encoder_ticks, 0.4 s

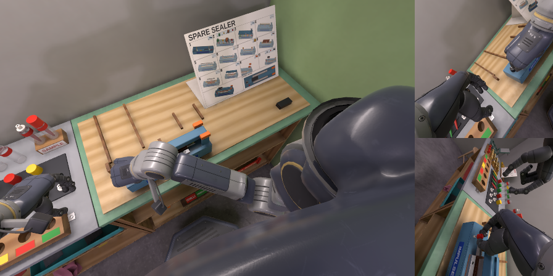R joints 8 9 -55 109 7 -72 -32, 373 67 102, 36 -10 -93, 27 96 0, 4, tips 15 32 124, 16 58 126, 7 44 66, -10 42 58, -22 41 53. L joints 92 68 -101 132 54 -62 21, 362 224 186, 0 -1 -100, -93 38 0, 38, tips 15 -21 124, 24 -74 125, 6 -73 125, -10 -40 66, -21 -39 59. Torso joints 617. Base. Head -30 60. Camera 90 -32 682, 43 -25 -87, -50 -87 0
2139,2146,1426,3293,2126,1229,1679,4,15,32,124,16,58,126,7,44,66,-10,42,58,-22,41,53,3098,2826,898,3555,2666,1347,2289,38,15,-21,124,24,-74,125,6,-73,125,-10,-40,66,-21,-39,59,617,0,0,2048,1706,2730

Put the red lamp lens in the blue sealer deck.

2144,2128,1425,3277,2113,1255,1664,0,15,36,123,17,53,124,7,44,67,-10,42,59,-22,41,53,3098,2826,898,3555,2666,1347,2289,38,15,-20,124,24,-74,125,6,-73,125,-10,-40,65,-21,-39,59,617,0,0,2048,1706,2730
